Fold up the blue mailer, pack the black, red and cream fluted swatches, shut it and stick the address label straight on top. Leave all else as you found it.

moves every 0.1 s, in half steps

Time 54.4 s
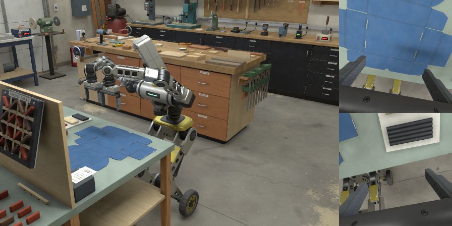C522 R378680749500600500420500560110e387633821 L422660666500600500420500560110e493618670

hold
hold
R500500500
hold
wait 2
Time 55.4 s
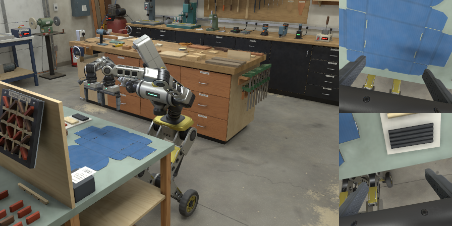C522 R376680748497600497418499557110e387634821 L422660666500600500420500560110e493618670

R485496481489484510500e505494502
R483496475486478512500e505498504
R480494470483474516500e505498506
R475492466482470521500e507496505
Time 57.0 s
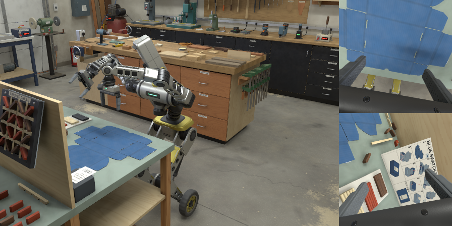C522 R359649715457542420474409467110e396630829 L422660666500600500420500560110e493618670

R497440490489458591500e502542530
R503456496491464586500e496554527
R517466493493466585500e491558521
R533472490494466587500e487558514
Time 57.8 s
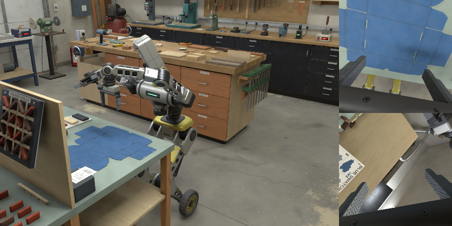C522 R378637709491489401592460497110e392652835 L422660666500600500420500560110e493618670

R612514482489460596500
R620526487489460596500
R624536491488458597500e472530476
R623548498485458596500e471526470
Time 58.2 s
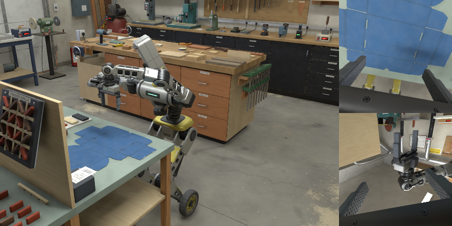C522 R403643707531488405592530526110e386660831 L422660666500600500420500560110e493618670

R619556503485454592500e471518466
R611562505487446583500
R597572503496440574500
R578580502504440568500e451502420 Le500500500
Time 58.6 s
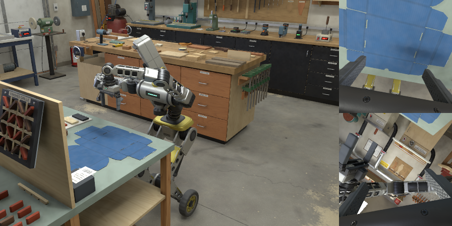C522 R425657707566511426544575550110e379663820 L422660666500600500420500560110e493618670

R556588502509444565500e458490416
R537594506513446568500e463480413
R514596506517452566500e471480414
R494590505517460563500e479480421
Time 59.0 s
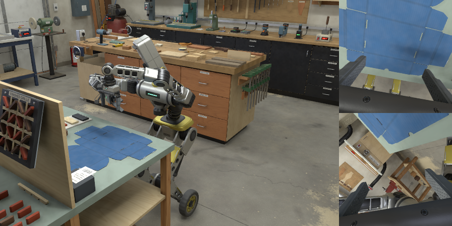C522 R431677708574552456485576563110e371660802 L422660666500600500420500560110e493618670

R480582504517464563500e485472424
R467572502518470560500
R456560498517474559500
R451548497515480555500
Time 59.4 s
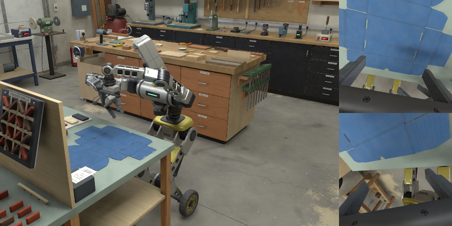C522 R424691708551584479442551564110e368655787 L422660666500600500420500560110e493618670

R448536496514484552500
R450526495513486545500
R452518496512488541500
R457512495510492536500
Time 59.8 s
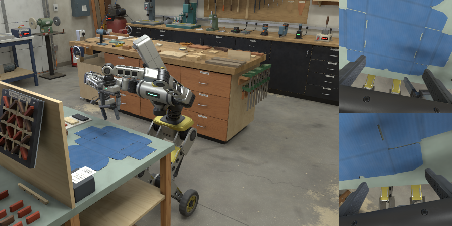C522 R413696707522597491424523561110e369650777 L422660666500600500420500560110e493618670

R463506494509494529500
R470502495506496524500
R479500495505498518500
R487500498503498510500
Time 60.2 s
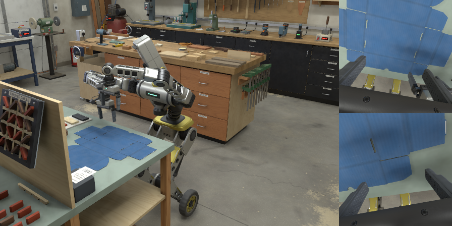C522 R408697706507600496420508559110e370647772 L422660666500600500420500560110e493618670

hold
R498500501501500502500
hold
hold
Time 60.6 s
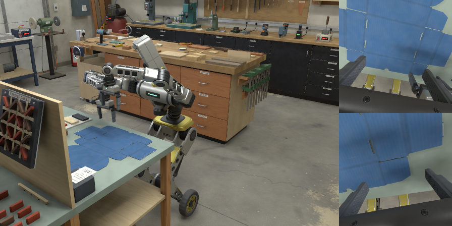C522 R407697706505600496420507559110e370647772 L422660666500600500420500560110e493618670

L540526495501500502495
L580550489502500504490
L605564485
L606566487504500503496e613506449
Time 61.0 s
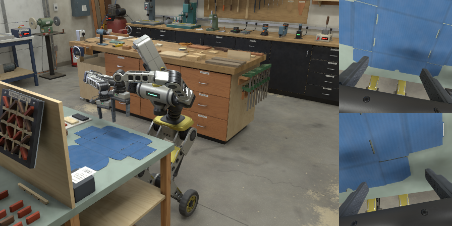C522 R407697706506600496420507559110e370647772 L438671664498600501420498560096e509617661

L608568486504500503500e614512458
L611568487504500503495e613522466
L606570487504498503500e607532471
L600572488e602538478
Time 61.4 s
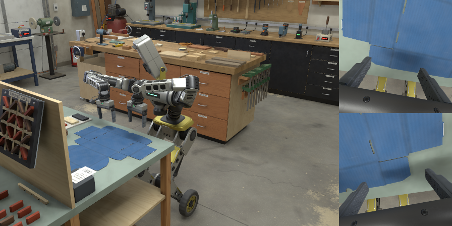C522 R407697706506600496420507559110e370647772 L461685661495600503419494559091e532622653

L577582491501500502500e574542482
L547592495e540540481
L521566498e513526486
L509528500e502510495
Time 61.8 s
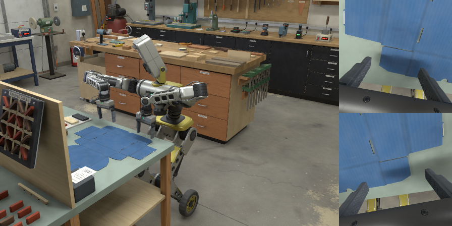C522 R407697706506600496420507559110e370647772 L470700660494600504420493559091e543629649

Le500502500
hold
L499498498502500499500
hold
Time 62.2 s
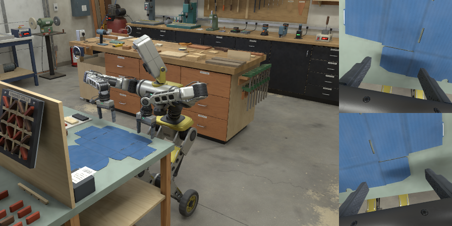C522 R407697706506600496420507559110e370647772 L470700660494600504419493559091e543630649

R502508499498500501490 L498506501
R504528498 L497520504
R504548495500498500490 L497532506
R504554495e495518496 L497536506500498500500
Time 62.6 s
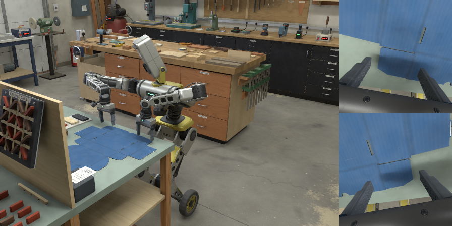C522 R408704706505600496419507558090e370649771 L469705661495600504419493559091e542631648

R504550495e497514495 L497536506
R504540498 L497532506
R502528499 L497524504
L500512500
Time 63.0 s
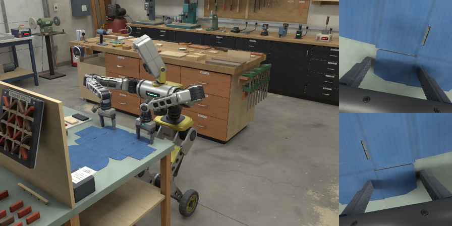C522 R408710705505600496419506558090e369652770 L469710662495600504419493558091e539633647

R502508499499500498500
L500508500
hold
R502506499 L498506501
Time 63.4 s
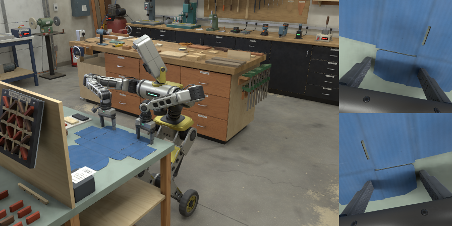C522 R408710705504600496419506558090e369652769 L469710662495600503419494558091e539633647

R507504496 L495504503
R511502494 L492502506
R514502493 L489502508
R512496493 L489496508
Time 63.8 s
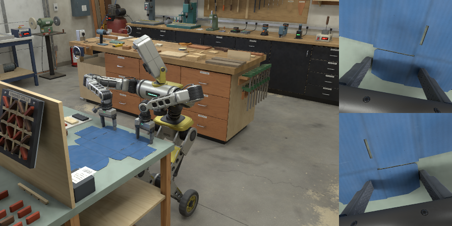C522 R410710704505600496419506558090e370651768 L468710663496600503419495558091e537632647

R509484495 L492484506e501486506
R507470496 L493470504e505484509
R511460494 L488458507500500504497
R515456490 L483456511
